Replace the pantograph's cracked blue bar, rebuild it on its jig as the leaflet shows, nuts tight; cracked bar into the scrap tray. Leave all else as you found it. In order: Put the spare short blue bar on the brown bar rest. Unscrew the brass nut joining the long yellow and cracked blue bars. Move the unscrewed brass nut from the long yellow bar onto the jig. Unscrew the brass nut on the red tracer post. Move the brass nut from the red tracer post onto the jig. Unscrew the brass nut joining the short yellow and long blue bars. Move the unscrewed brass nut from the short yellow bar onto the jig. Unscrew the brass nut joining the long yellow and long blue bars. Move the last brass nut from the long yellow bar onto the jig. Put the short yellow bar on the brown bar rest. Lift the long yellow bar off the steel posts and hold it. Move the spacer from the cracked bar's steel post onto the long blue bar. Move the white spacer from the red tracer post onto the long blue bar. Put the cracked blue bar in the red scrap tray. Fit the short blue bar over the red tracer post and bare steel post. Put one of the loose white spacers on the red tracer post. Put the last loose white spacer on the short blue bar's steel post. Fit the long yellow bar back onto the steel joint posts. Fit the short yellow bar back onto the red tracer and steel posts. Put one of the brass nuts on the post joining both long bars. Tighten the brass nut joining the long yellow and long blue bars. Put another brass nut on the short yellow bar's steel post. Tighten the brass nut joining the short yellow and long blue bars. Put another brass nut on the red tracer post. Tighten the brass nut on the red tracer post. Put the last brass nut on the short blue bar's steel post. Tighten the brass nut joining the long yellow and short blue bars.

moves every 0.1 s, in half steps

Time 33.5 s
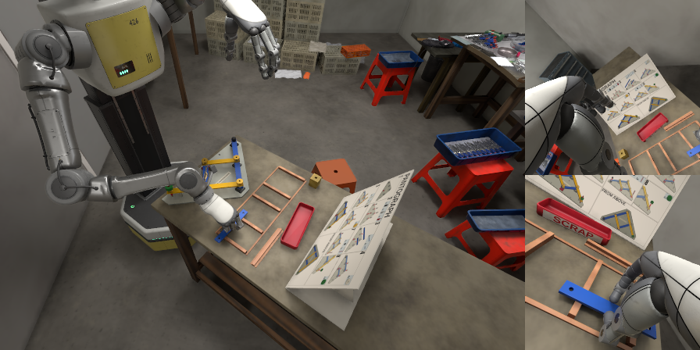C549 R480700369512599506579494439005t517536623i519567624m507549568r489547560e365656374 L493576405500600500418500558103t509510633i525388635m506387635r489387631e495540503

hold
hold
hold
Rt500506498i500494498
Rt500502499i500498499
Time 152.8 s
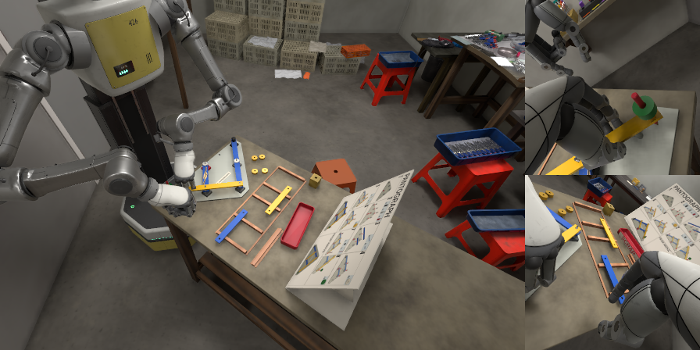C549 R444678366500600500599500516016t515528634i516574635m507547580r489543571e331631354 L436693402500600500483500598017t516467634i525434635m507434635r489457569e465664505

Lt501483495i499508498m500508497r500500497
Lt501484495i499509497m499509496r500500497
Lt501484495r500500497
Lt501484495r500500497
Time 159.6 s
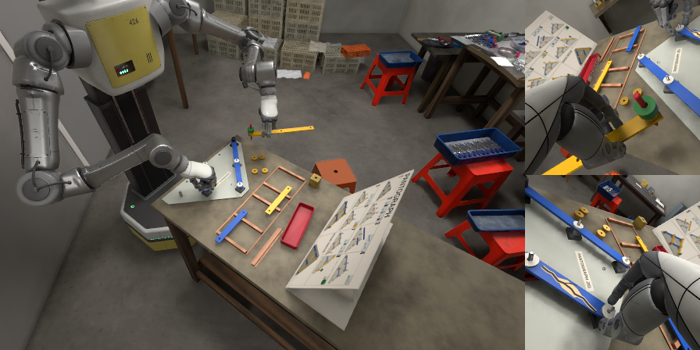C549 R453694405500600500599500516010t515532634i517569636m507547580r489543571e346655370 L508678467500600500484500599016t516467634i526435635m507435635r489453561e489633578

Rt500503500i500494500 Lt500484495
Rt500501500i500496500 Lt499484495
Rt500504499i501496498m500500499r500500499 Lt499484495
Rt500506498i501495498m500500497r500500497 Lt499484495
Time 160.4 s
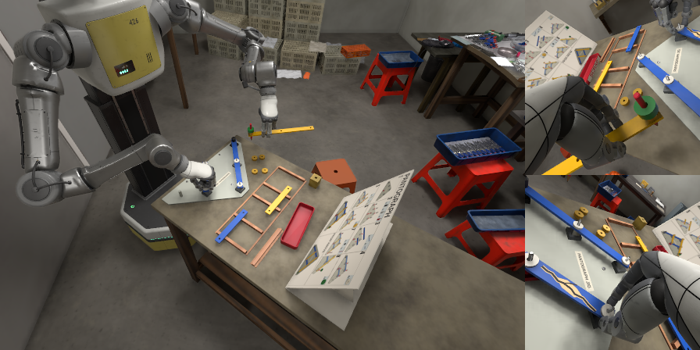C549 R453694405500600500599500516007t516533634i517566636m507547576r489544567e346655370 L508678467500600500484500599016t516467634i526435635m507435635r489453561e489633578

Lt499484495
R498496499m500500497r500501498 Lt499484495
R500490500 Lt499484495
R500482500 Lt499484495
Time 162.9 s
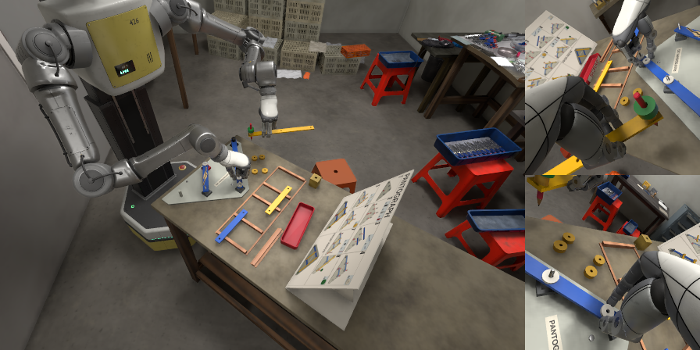C549 R484693418499600500599501516007t516533634i517566636m507547572r489545564e379657380 L508678467500600500484500599016t516467634i525435635m507435635r489453561e489633578

Lt498484495
Lt498484495
Lt498484495
Lt498484495
Rt500503499i500497499 Lt498484495
Rt500499500i500499500 Lt498484495
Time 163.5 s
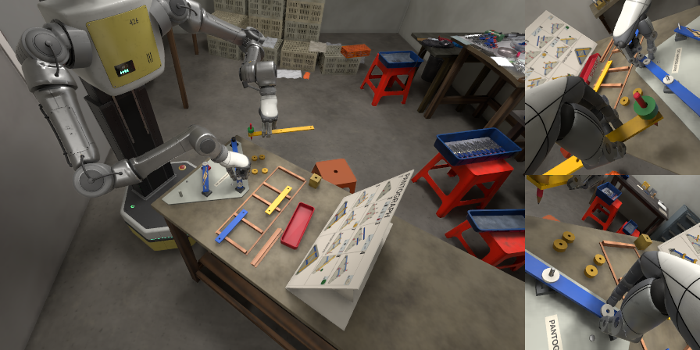C549 R484694418500600500599500516007t516533634i517566636m507547572r489545564e378657381 L508678467500600500484500599016t516467634i525435635m507435635r489453561e489633578

Ri500501500 Lt498484495
Ri500501500 Lt498484495
Rt500499500i500501500 Lt498484495
Ri500502500 Lt498484495
Rt499495500i499506500 Lt498484495
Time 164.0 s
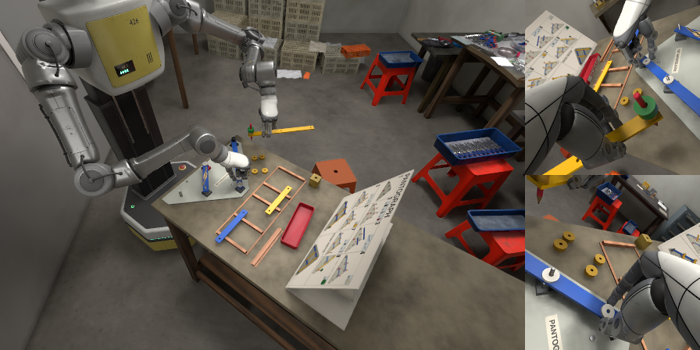C549 R484694418500600500599500516010t515531635i517567636m507547572r489545564e378657381 L508678467500600500484500599016t516467634i525435635m507435635r489453561e489633578

Rt499495500i499507500m500499503r500499503 Lt498484495
Rt500497500m500500506r500499505 Lt498484495
Ri500502500r500499505 Lt498484495
Rm500500505r500500504 Lt498484495
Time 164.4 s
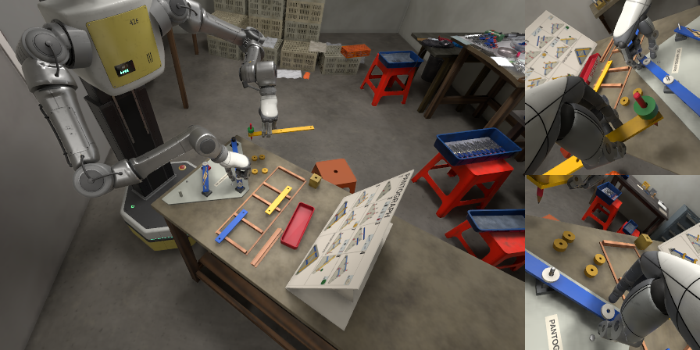C549 R484694418500600500599500516017t515527635i516575636m507547577r489543569e378657381 L508678467500600500484500599016t516467634i525435635m507435635r489453561e489633578

Lt498484495
Rm500500502 Lt497484495
Lt497484495
R496490501 Lt497484495
R496478501 Lt497484495
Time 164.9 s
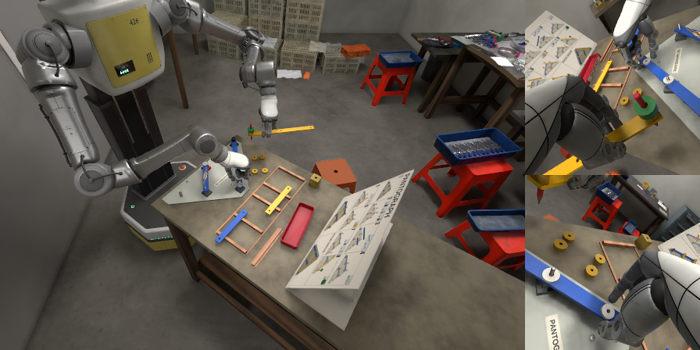C549 R484693418500600500599500516017t515527635i516574636m507547580r489544571e378657381 L508678467500600500484500599016t516467634i525435635m507435635r489453561e489633578

R486464504 Lt497484495
R466454514 Lt497484495
R441460524 Lt497484495
R421478534 Lt497484495
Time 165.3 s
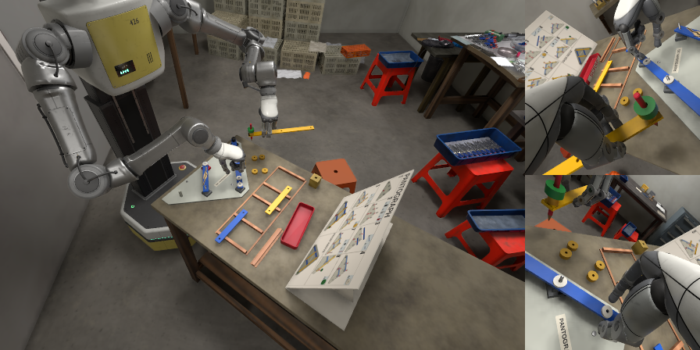C549 R479686420500600500599500516017t515527634i516574636m507547580r489544571e375657379 L508678467500600500484500599016t516467634i525435635m507435635r489453561e489633578

R408494541 Lt497484495
R404498541 Lt497484495
R406498540e444518502 Lt497484495
R413498538 Lt497484495
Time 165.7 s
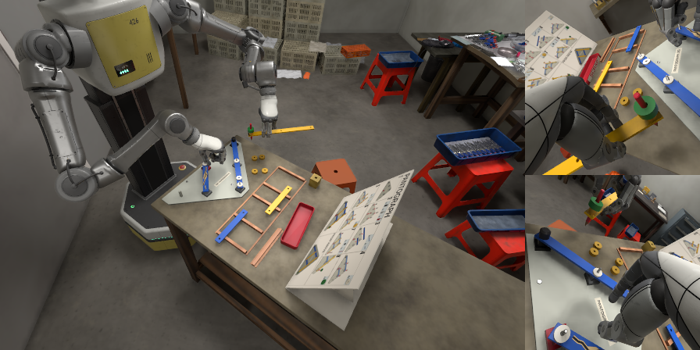C549 R458684429501600500599499516017t515527635i516574636m507547580r489544571e362662380 L508678467500600500484500599016t516467634i525435635m507435635r489453561e489633578

R428498533 Lt497484495
R448498523 Lt497484495i499508497
R470500513 Lt497484495
R487500506 Lt497484495
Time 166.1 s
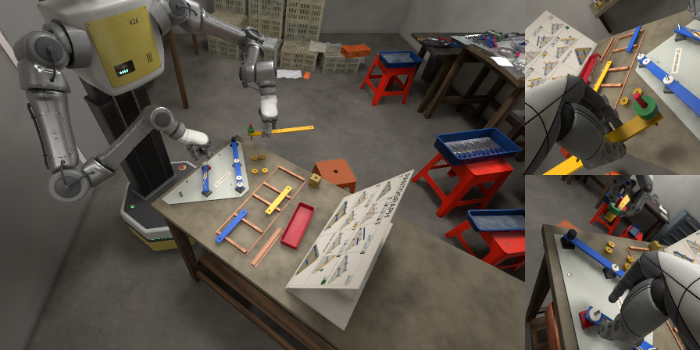C549 R447684435500600500599500516017t515527635i516574636m507547580r489544571e355664381 L508678467500600500484500599016t516467634i525435635m507435635r489453561e489633578

Lt497484495
R497498501 Lt497484495
Lt496484495
R499504502 Lt496484495
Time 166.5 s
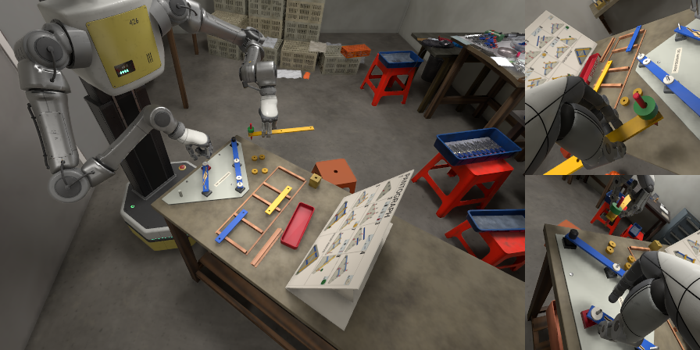C549 R446684435500600500599500516017t515527635i516574636m507547580r489544571e355665381 L508678467500600500484500599016t516467634i525435635m507435635r489453561e489633578

R501516503 Lt496484495
R505528504 Lt496484495
R507536504501500498500 Lt496484495
R505536504 Lt496484495
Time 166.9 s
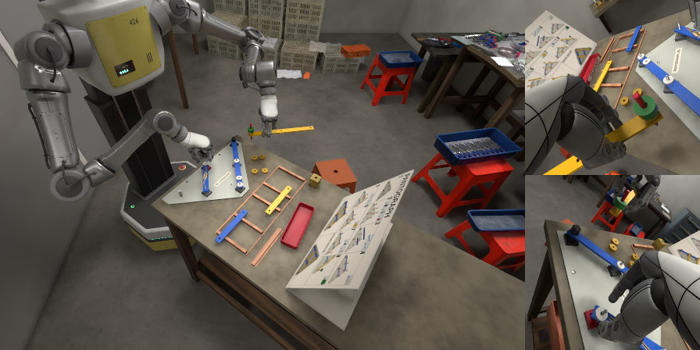C549 R448690436500600500599500516017t515527635i516574636m507547580r489544571e354666383 L508678467500600500484500599016t516468634i525435635m507435635r489453561e489633578

R499528502 Lt496484495
R497516501 Lt496484495
Lt496484495
R498500499 Lt496484495
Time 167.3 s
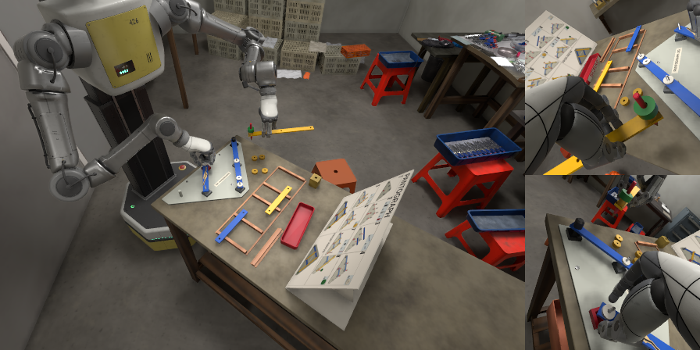C549 R448694436500600500599500516017t515527635i516574636m507547580r489544571e353667385 L508678467500600500484500599016t516468634i525435635m507435635r489453561e489633578

Lt496484495
Lt496484495
Rt501505500i500495500 Lt496484495
Rt501506500i500493500 Lt496484495
Rt501506500i500493500 Lt496484495
Rt501505500i501493500 Lt496484495
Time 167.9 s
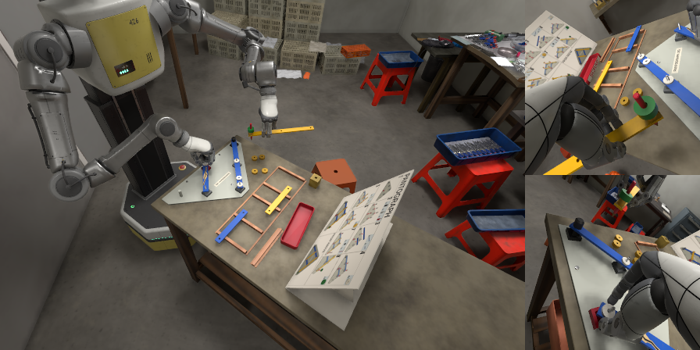C549 R448694436500600500599500516009t516532635i516569636m507547580r489544571e352667385 L508678467500600500484500599016t516468634i525435635m507435635r489453561e489633578

Rt501505500i501493500 Lt496484495
Rt500504499i501494498 Lt496484495
Rt501506498i501493497m500500497r500500497 Lt496484495
Lt496484495
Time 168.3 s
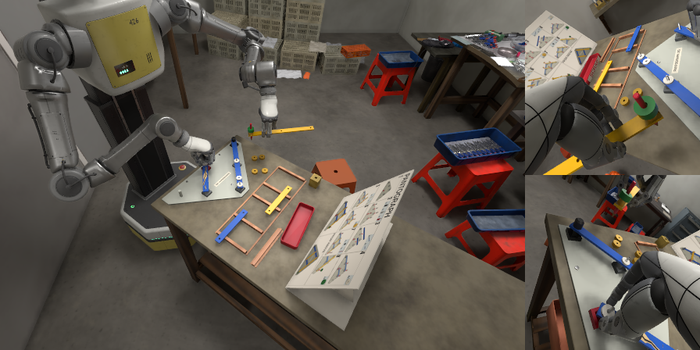C549 R448694436500600500599500516007t516533635i517566636m507547579r489544570e352667385 L508678467500600500484500599016t516468634i525435635m507435635r489453561e489633578

Rm500500496r500500497 Lt496484495
Rm500500497r500500497 Lt496484495
Lt496484495
Rm500500497r500501497 Lt496484495
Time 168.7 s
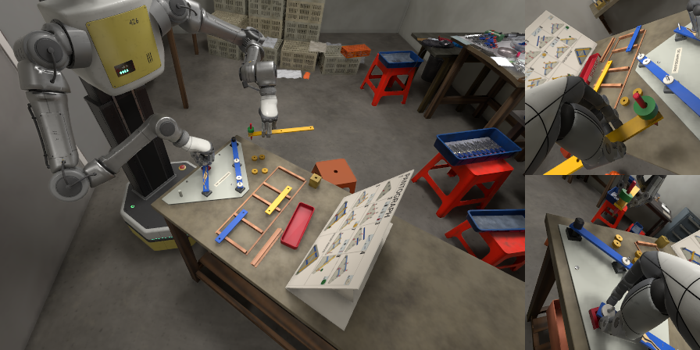C549 R448694436500600500599500516007t516533634i517566635m507547575r489544566e352667385 L508678467500600500484500599016t516468634i525435635m507435635r489453561e489633578

Lt495484495
R497496501 Lt495484495
R500490500m500500498r500501499 Lt495484495
R500482500 Lt495484495
